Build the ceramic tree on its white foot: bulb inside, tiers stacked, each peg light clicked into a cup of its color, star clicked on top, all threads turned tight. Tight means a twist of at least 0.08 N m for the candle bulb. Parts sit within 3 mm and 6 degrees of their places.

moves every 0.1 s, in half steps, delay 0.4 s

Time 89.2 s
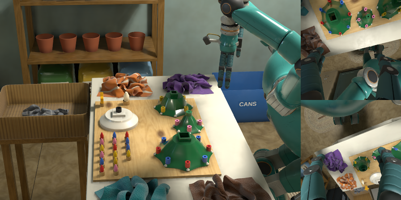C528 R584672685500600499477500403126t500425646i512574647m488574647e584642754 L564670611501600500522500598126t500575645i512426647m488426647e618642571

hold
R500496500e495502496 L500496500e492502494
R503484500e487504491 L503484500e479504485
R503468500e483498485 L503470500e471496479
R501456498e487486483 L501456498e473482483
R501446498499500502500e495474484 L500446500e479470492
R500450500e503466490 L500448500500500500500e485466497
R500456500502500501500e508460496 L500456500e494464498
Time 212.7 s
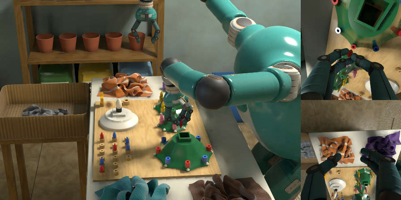C528 R496689748500600500600500509047t500468645i512532647m488531647e563644776 L528719616517597519412524460000t500508644i512488647m488500642e543649536

L499516502
L500518500
L500520500
L498524499
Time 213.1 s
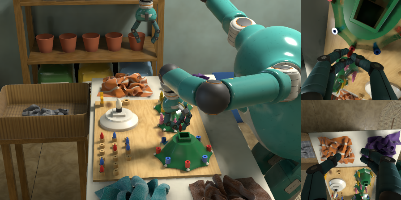C528 R496689748500600500600500509047t500468645i512532647m488531647e563644776 L527724616518596521412525460000t500508644i512488647m488500642e543652535

L500528497
L498522499
Lt500485492i500519493
L501518498
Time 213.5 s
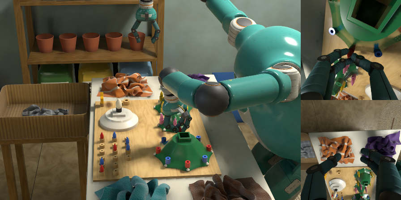C528 R496689748500600500600500509047t500468645i512532647m488531647e563643776 L527727616518596521412525460000t500507643i512487647m488500643e542653535

hold
Lt500490495i500516495m500505498
L500512500t500497499i500506498m500502499
L500508500t500501501i500500499m500499500
L500502500t500503501i500499500m500498500
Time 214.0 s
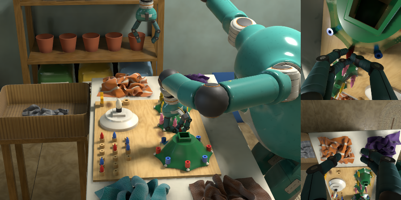C528 R496689748500600500600500509047t500468645i512532647m488531647e563644776 L527728616518596521412525460000t500505642i512486647m488500643e542654535

L500494500t500503500i500498500m500497500
L500482500t500504500i500497500m500496500
L500472500t500510501i500492499m500485502
L492458497499496502500t500511502m500485503
L479452492499492502500t500510502i500497500m500486503
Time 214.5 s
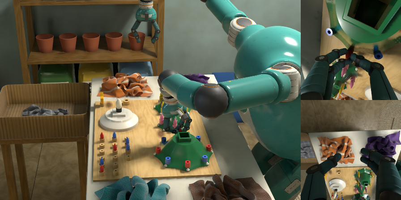C528 R496689748500600500600500509047t500468645i512532647m488531647e563644776 L527728616518596521412525460000t500508643i512484647m488498643e542654535

L451464482498486503500t500506501i500501500m500492502e507480498
L425486470496482505500m500495501e502490501
L412498465495478506500e498492506
Re500504500 L409502466494474508500t500501500e496500509
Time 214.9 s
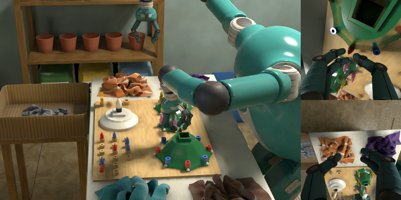C528 R496689748500600500600500509047t500468645i512532647m488531647e563644776 L526721616517596521412524458019t500517644i512477646m488486645e543650535

L409496466494474508500
L409496466496474509500
L412504465497474508500
L410500464499472509500
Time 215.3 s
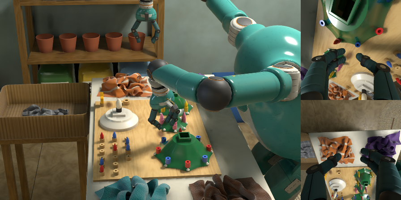C528 R496690748501600500600499509047t500468645i512532647m488531647e563644775 L507718609509598520420519443025t500521645i512479647m488479646e543649535

L410500464499474509500
L413504466499476509500
L426514473499480509500
L445526480500484507500
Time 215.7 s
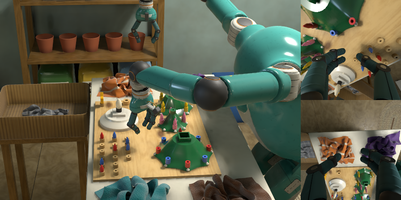C528 R496689748500600500600500509047t500468645i512532647m488531647e563643775 L490718602501598519430514430026t500522645i512479647m488479646e541650538

L471530489499490504500
L491526496
L500514500
hold
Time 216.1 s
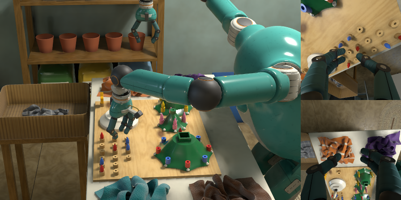C528 R496689748500600500600500509047t500468645i512532647m488531647e563643775 L471721595492598517443510419026t500522645i512479647m488479646e537653542

hold
hold
hold
L499518502t500496500i500505500m500504500
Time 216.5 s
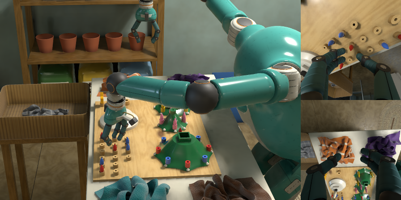C528 R496689748500600500600500509047t500468645i512532647m488531647e563643775 L470724595491598517444509418026t500522645i512479647m488479646e537655542

L500532503
L502534501t500496500i500505500m500504500e499506502
L500522500t500496500i500505500m500504500e499502502
L500510500t500496500i500505500m500504500
L500504500t500496500i500505500m500504500
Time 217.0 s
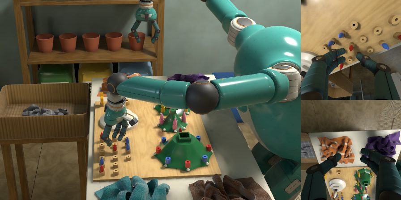C528 R496689748500600500600500509047t500468645i512532647m488531647e563643775 L470727595491598517444509418023t500520645i512481647m488481646e536657543

Lt500496500i500505500m500504500
Lt500496500i500505500m500504500
Lt500496500i500505500m500504500
L500498500t500501500i500500499m500504500
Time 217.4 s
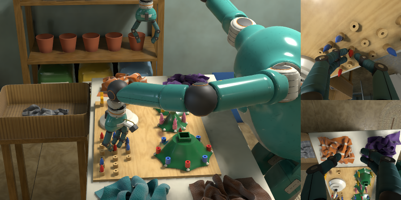C528 R496689748500600500600500509047t500468645i512532647m488531647e563643775 L471731595491598517444509418013t500516645i512486647m488485646e536657543

L500486500i500500499m500504500
L503472500500498500500m500504500
L518450499504488498500m500504500
L538438495506478495500t500496499i500503499m500502499
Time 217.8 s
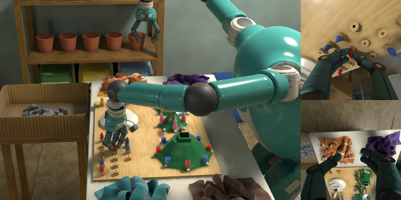C528 R496689748500600500600500509047t500468645i512532647m488531647e563643775 L471730595491598517444509418006t500513646i512489647m488490646e536657543

L563448492508470493500t500488496i500509497m500506497
L584472490509466491500t500481491i500514494m500511494
L594490490509464491500t500482491i500516493m500511494
L594498490508466489500t500484492i500519492m500509496
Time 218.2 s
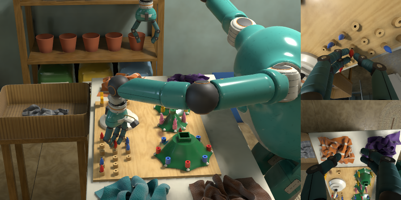C528 R495689748500600500600500509047t500468645i512532647m488531647e563643775 L473723595491598518449511415006t500514645i512489647m488494646e539652539

L593502488508468489500t500486493i500520491
L587502489507472490500e557484460
L562506493505482494500
L531510498
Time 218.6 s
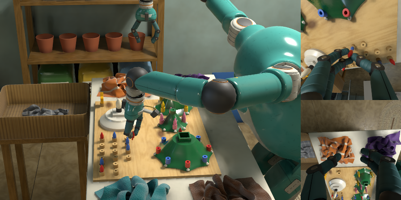C528 R496689748500600500600500509047t500468645i512532647m488531647e563643775 L493717592491597521476519405000t500508644i512488647m488501642e551648528

L511510498
hold
hold
hold
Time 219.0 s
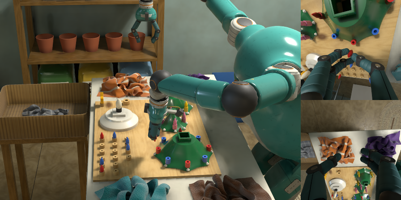C528 R496689748500600500600500509047t500468645i512532647m488531647e563643775 L507718591492597524490523403000t500509644i512488647m488501643e560646522

hold
L502510501502500501500
L503520502
L504524501
L502522501
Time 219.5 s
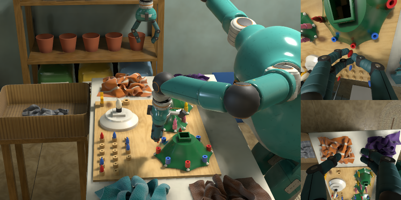C528 R496689748500600500600500509047t500468645i512532647m488531647e563643775 L507719591493597524490523403000t500509644i512488647m488501643e560646521

L500520500
L498518499t500487494i500521490
L498516499
L500518500
